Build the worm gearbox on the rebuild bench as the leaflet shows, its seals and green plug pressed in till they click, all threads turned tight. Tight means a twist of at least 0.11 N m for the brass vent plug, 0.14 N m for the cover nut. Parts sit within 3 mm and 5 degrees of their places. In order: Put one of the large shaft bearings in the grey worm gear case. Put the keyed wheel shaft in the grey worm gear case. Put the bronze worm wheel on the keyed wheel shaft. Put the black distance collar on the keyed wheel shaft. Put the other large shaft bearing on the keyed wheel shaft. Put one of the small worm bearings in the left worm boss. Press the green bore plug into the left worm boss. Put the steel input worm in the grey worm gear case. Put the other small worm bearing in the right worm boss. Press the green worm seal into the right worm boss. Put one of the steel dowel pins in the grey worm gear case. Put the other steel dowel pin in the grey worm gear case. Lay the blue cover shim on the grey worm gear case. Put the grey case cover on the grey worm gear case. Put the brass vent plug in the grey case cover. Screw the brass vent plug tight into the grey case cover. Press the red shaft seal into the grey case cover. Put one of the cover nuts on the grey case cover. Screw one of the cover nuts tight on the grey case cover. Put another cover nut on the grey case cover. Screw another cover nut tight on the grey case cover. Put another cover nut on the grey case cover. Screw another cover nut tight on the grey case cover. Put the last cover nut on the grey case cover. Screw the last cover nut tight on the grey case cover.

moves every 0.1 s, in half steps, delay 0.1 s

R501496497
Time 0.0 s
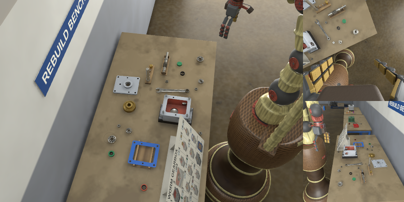C558 R596771536500600500554500584132e632655448

B501505500
B502518500
B504532500
B505539500
B505534500
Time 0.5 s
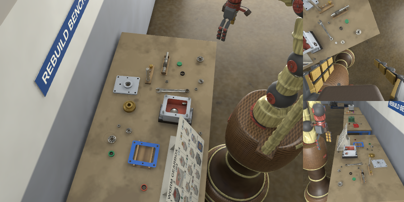C558 R590771529500600499555500584132e627655442

B503521500
hold
hold
hold
hold
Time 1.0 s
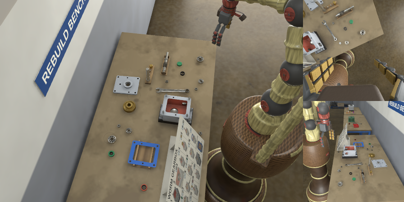C558 R585771524500600499555500584132e620656436

hold
hold
hold
hold
hold
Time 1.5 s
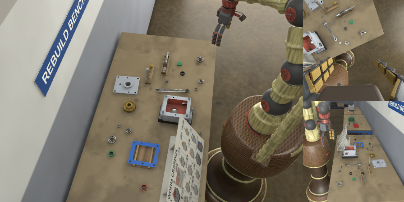C558 R584771523500600500554500584132e620655435

R503492501500500500460
R498470505500500500460
R492452515500500500460
R482468540
R474504565500498500500
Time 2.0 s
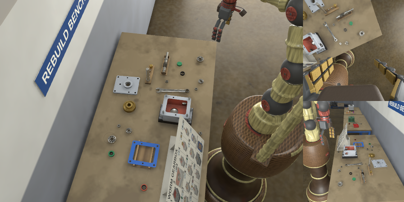C558 R583764526500600500554500584132e621655435

R471548580500498500460
R472580582501498502460
R476598568503498501460
R481606555503498501460
R484610544503500501466
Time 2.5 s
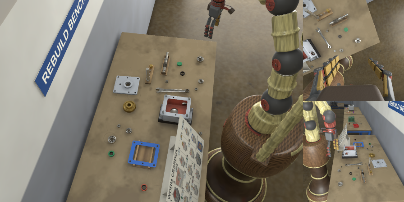C558 R576783547501600499553501585095e612664457

R485612541503500501500
R486616539503498501500
R487620536
R489622532503498501500
R491622527
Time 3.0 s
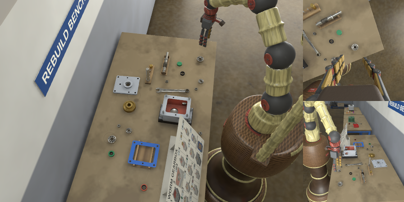C558 R572815558501600499552501585066e604679478

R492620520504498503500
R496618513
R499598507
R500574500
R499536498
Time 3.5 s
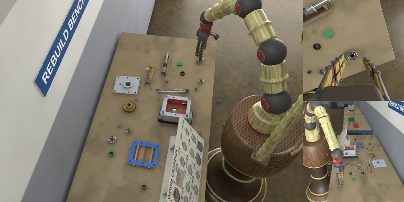C558 R570845563500600499551501586066e598698494

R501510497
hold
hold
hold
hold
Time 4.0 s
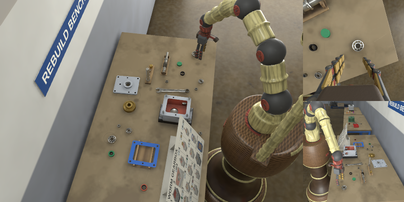C558 R570849563500600500551500586066e597701495

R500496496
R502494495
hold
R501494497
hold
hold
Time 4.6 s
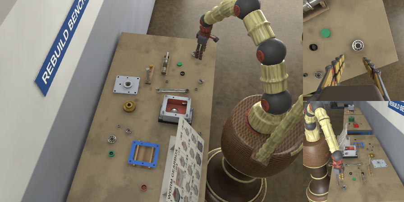C558 R570848563500600500551500586066e597701495

R494484505500494500500
R484472517500488500500
R472478534500482500500
R466494544500480500500
R472512537500482500500
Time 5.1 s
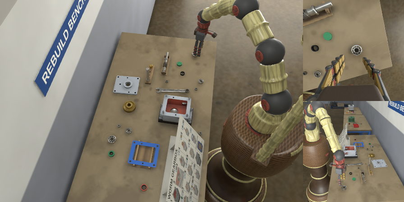C558 R566845568500600500542501591066e596702496

R480518523502488499500
R493512508502494499500
hold
hold
R502496495
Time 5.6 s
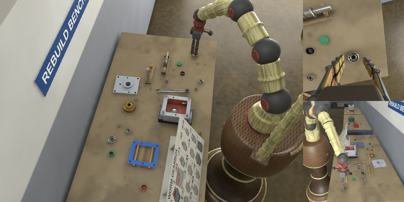C558 R562848573500600500535500594066e593708500

hold
hold
R500498496
hold
hold
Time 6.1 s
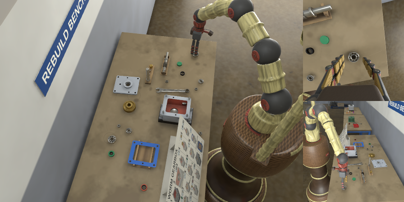C558 R562849573500600500535500594066e593708500

hold
R504522498500500500491
R504546498
R504550498
R500536500
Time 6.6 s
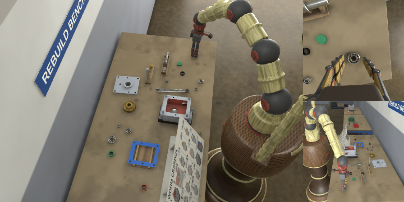C558 R563856573500600499535500594066e592712501

R501524497
R500516496
hold
R500506496
hold
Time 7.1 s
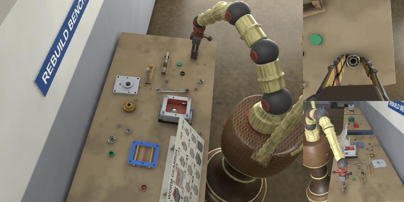C558 R563860573500600500535500594057e592716503

hold
R500496496
R500486496501500502490
R500484496501500502460
R503486496500500500460
R503494496500500500460
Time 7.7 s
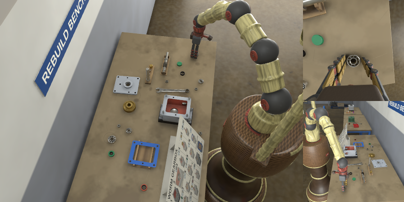C558 R562858573500600500535500594057e592715503

hold
hold
R500496496500500500460
R500496496500500500490
R501496497500500500490
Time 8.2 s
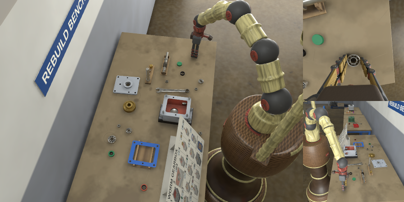C558 R563858573500600500535500594046e592715503

R501496497500500500490
hold
hold
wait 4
R502494499
hold
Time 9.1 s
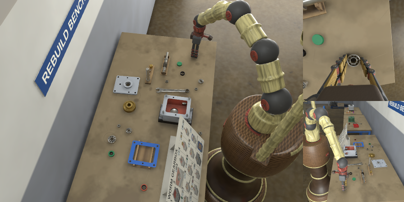C558 R563858573500600500535500594045e592715503

hold
hold
R497468490502496499500
R494440479502490499500
R484422450500480500500
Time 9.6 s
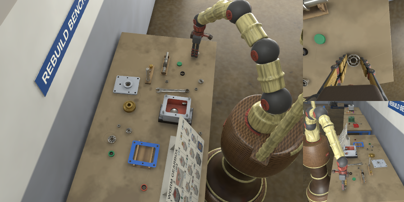C558 R562855572500600500533500594045e592713502

R476424418498472501500
R468432402500466500500
R466438396499462498500
R464446393497458499500
R465448390497456499500
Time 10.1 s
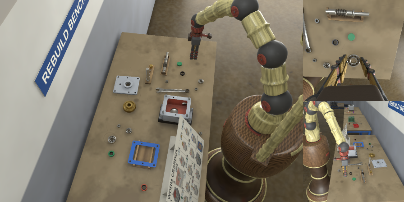C558 R554836550500600501504499600045e591693485

R465450390497456499500
R464452388497454499500
R464454388498454501500
R464456388498454501500
R463456387497452499500
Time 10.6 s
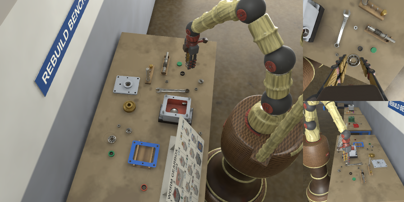C558 R544824521500600501462499593045e590678465

R463458387497452499500
R463460387498452501500
R463464387498454501500
R463466387497456499500
R463470387497456499500
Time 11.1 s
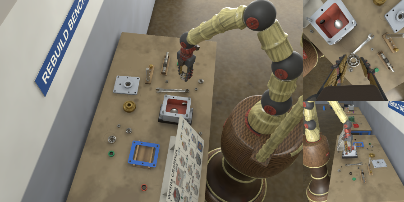C558 R534814490500600501427499568045e591669445

R464478384497456499500
R464488384496458502500
R466506392496464502500
R467524404498468501500
R480544434497474499500e452518493
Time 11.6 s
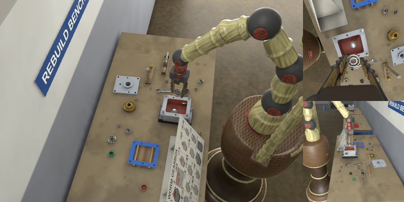C558 R523812460500600501407500536045e590665431

R490550467498480501500e451522505
R497532490496490502500e469518509
R504510498e487510505
Re494504501
hold
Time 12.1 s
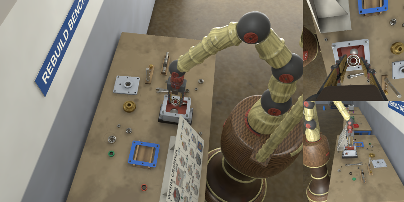C558 R521820453500600500403500525045e583669430

hold
hold
R502498504
R503498505
R504498503
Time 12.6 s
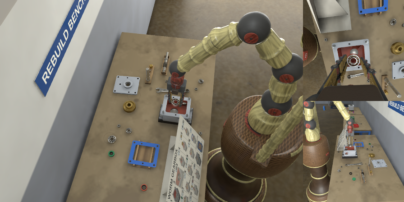C558 R521821453500600500403500525045e583669430

hold
hold
hold
R501518502
R501542502
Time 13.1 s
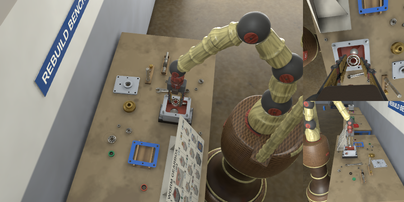C558 R520821453500600500403500525045e583669430

R501554502
R498550501
R502550499501498502500
R502550499
R503544501
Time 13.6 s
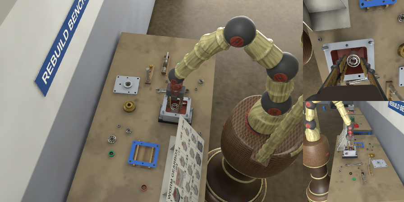C558 R520836453500600500403500524045e573676434

R501536502500502500500
R501522502500514500500
R504510500500526500500
R504502500501532502500
R504500500501532502500
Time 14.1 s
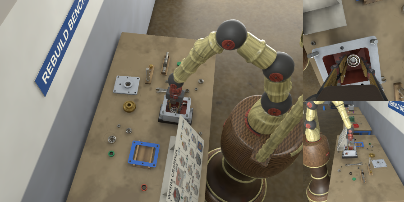C558 R520844454500600500407500537045e567682436

R504500500500532500500
R503502501500532500500
R503502501500532500500
R503504501498530501500
R503502501497518499500
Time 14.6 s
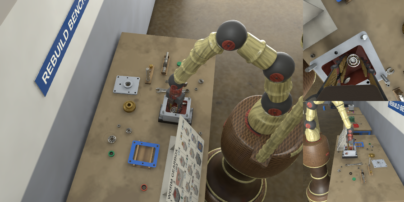C558 R520845453500600501422499563045e567682436

hold
hold
R503500501500500500510
R503500501500500500507
hold
hold
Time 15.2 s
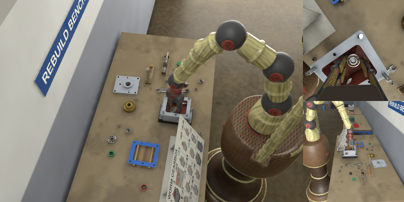C558 R520845453500600500426500567046e567683436

R503494501
R502484499
R502474499
R502478499
hold
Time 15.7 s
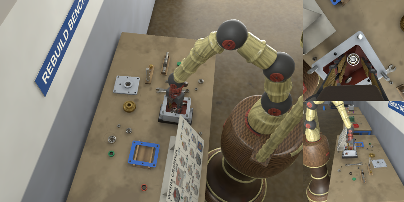C558 R520843453500600500426500567052e568681435

hold
R503498501500500500474
hold
hold
hold
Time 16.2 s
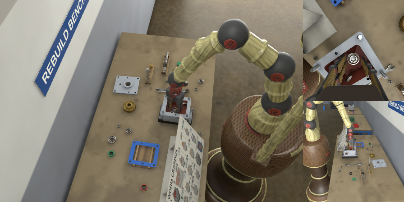C558 R520842453500600500426500567052e569681435

hold
hold
hold
hold
hold
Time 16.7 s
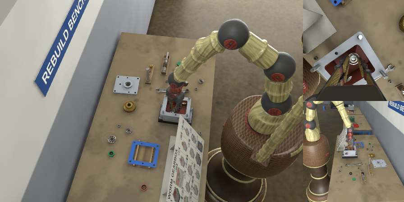C558 R520842453500600500426500567027e569681435

hold
R503498501
R503506501
R503516501
R502518499
R500516500501500502500
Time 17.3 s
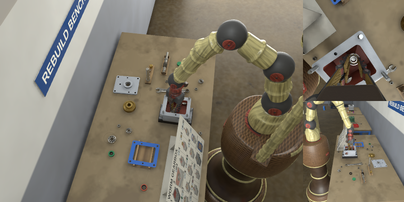C558 R520844453501600500426501567027e567682436

R500516500
hold
hold
R500478500
R502442499
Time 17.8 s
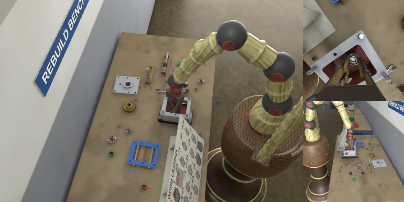C558 R520844453501600501426500567026e566683436

R504408500
R507396501498500501514
R500400509500504500500
R488412526500508500500
R466430557499512498500
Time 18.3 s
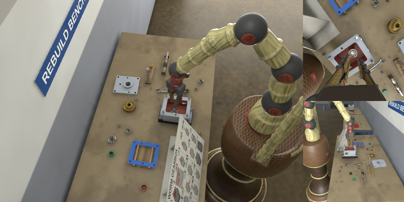C558 R519821454499600501427499568027e581670431

R447446590499518498500
R438464608499522498500
R435476611500522500500
R437482610501524502500
R437486610503524501500
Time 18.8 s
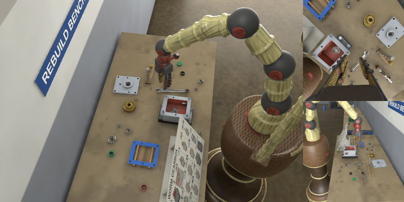C558 R503811480501600499440501580040e577673440

R438492612503524501500
R436500613503524501500
R437510610501522502500
R440522604501520502500
R456538576504516503500
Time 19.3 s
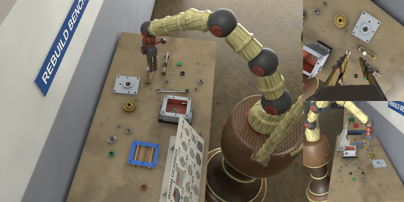C558 R486811510501600499459502591040e563687457

R474546547504512503500
R491528518
hold
hold
hold
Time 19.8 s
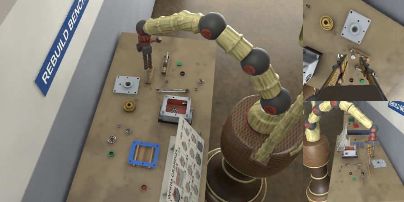C558 R481819519500600500466500594040e557698465

hold
hold
R503500501
hold
hold
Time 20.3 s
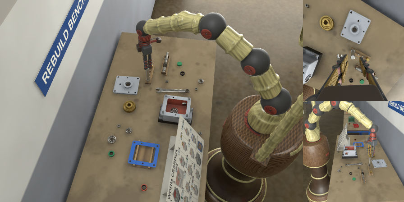C558 R481819519500600500466500594040e557698465

hold
hold
R505518497500500500492
R508538498
R506542499
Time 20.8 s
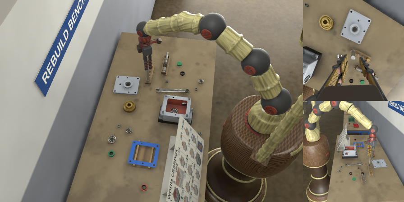C558 R481822519500600500466500594040e557699465

R503528501
R504522498
R504522498
R504524500
R503522501
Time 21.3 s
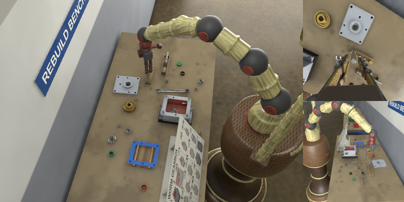C558 R481831519500600500466500594032e555703466

R503512501
hold
hold
R504496498500500500468
hold
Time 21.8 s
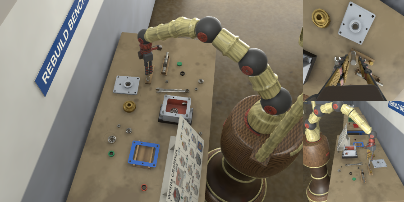C558 R481834519500600500466500594032e554705467

hold
hold
hold
R503496501
hold
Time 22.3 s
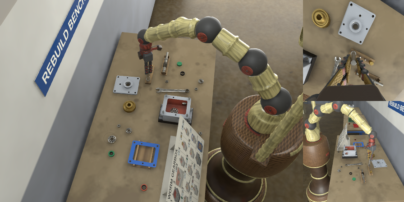C558 R481834519500600500466500594019e554705467

hold
hold
hold
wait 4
R504494500
R504492500
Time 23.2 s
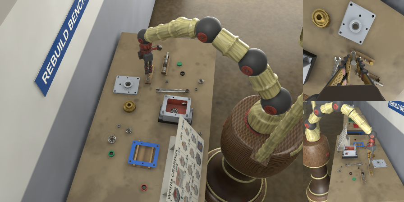C558 R481834519500600500466500594018e554705467

hold
hold
hold
R502464499
R504434496
R512404485501504502500
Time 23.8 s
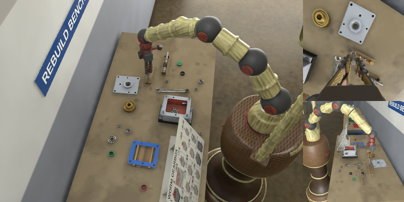C558 R482832519500600500466500594018e555704467

R525392465500506500500
R536392444500508500500
R548408422499508498500
R557426409497508499500
R560438402497508499500
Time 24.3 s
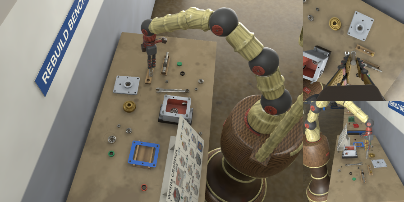C558 R489807507500600501471499596018e566684455

R565450398499510498500
R566460395499510498500
R567466392497510499500
R567470392497510499500
R568478391497508499500
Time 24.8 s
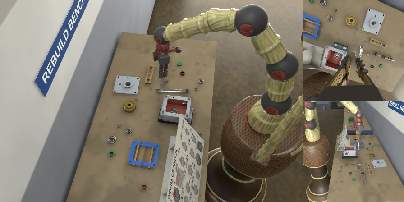C558 R505794479499600501479499598018e584667437

R568490394497508499500
R555512414
R539536440498504496500
R520566470
R507586492497502499500
